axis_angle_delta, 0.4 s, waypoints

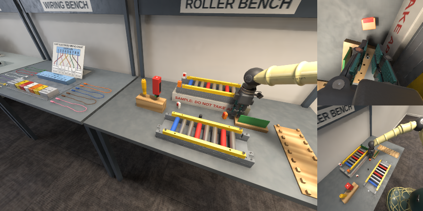R 811 -280 48, 5 -1 -100, 99 -12 5, 22. Base. Camera 134 21 541, 77 20 -61, 25 -97 0

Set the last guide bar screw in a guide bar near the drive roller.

position: 0.0 0.1 -1.0; rotation: 0.31 -0.95 0.00 0.5
base: 0.0 0.0 0.0
